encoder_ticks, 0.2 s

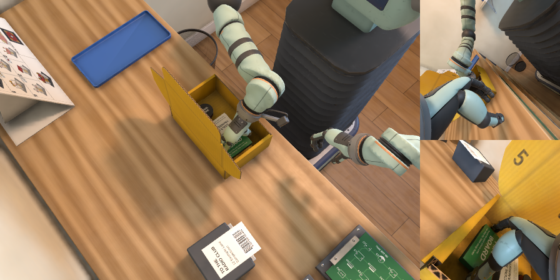R joints 61 12 -63 80 49 -100 108, 516 51 16, 1 0 -100, 100 -5 1, 81, tips 13 -14 101, 18 92 103, 3 94 103. L joints 28 66 -18 117 122 -88 -25, 398 244 130, 12 0 -99, -2 100 0, 35, tips 13 -15 104, 18 -63 105, 3 -63 105. Torso joints 285. Base. Camera 816 319 979, -25 -31 -92, -76 65 -1
2741,2180,1333,2960,2608,907,3274,81,13,-14,101,18,92,103,3,94,103,2362,2801,1844,3374,3442,1047,1760,35,13,-15,104,18,-63,105,3,-63,105,285,0,0,2048

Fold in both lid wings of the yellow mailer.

2747,2186,1356,2983,2637,870,3277,81,13,-15,101,18,94,102,3,94,103,2361,2801,1844,3375,3442,1047,1760,35,13,-16,104,18,-63,105,3,-63,105,285,0,0,2048
